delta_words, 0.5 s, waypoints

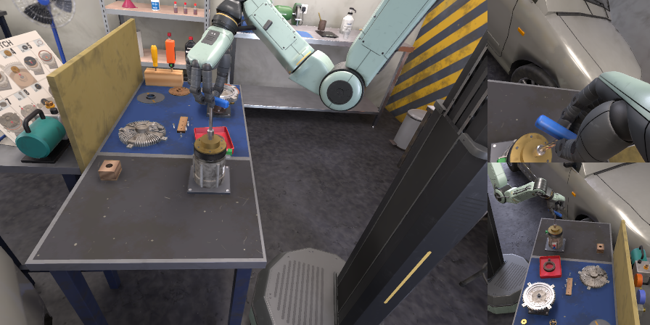R -58 294 651, 0 100 0, -56 0 -83, 12, tips 19 39 148, 31 69 150, 8 71 149, -13 48 76. Base. Camera 582, 6 61 79, 100 -9 0

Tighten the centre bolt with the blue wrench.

R right 0 cw 26 close 12t502518495i498491497m499491496r500501494 B501500500
